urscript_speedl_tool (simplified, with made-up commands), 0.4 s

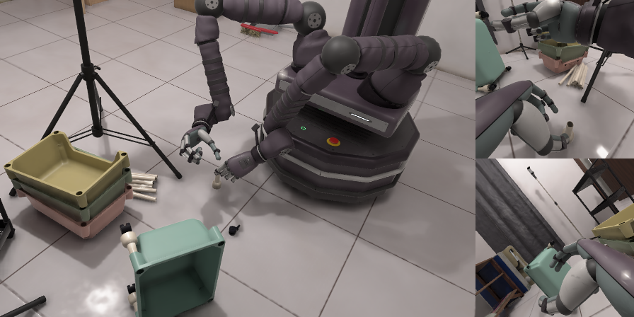R -14 746 900, 48 13 -87, -84 -21 -50, 56, tips 15 6 140, 24 77 141, 7 77 141, -8 33 70, -22 32 63. L 50 916 1043, -37 82 44, 77 0 64, 26, tips 15 -12 140, 15 -72 141, 7 -35 80, -9 -32 70, -22 -31 62. Camera 1024, 7 63 77, 99 -11 0

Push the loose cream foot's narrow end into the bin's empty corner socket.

right: speedl(in_tool([0.000, 0.000, 0.000, 0.00, 0.00, 0.00]), a=5)
right: rq_move(130)
right: set_thumb([0.000, 0.000, 0.000])
right: set_index([0.000, 0.000, 0.000])
right: set_middle([0.000, 0.000, 0.000])
right: set_ring([0.000, 0.000, 0.000])
right: set_little([0.000, 0.000, 0.000])
left: speedl(in_tool([-0.004, -0.003, 0.100, 0.00, 0.00, 0.00]), a=5)
left: rq_move(223)
left: set_thumb([0.000, -0.020, -0.002])
left: set_index([0.000, 0.020, -0.003])
left: set_middle([0.000, 0.000, 0.000])
left: set_ring([0.000, 0.000, 0.000])
left: set_little([0.000, 0.000, 0.000])
